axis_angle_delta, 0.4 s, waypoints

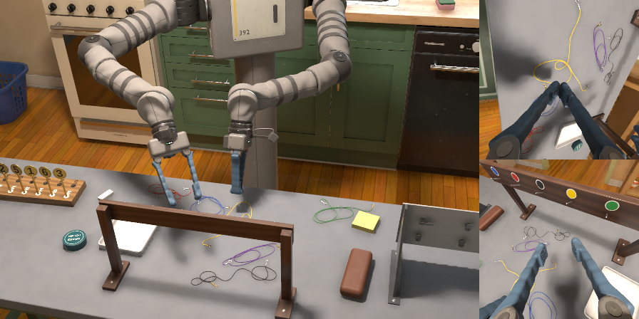R 748 -334 1001, 70 14 -70, 20 -98 0, 50. L 620 -183 893, 42 -20 -88, 80 -37 47, 0. Camera 1907 -356 1965, -79 12 -60, 18 98 -5

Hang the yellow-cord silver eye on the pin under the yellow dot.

right position: 0.0 0.0 0.0
left position: 1.4 0.5 -6.0; rotation: -0.49 -0.83 -0.26 0.2
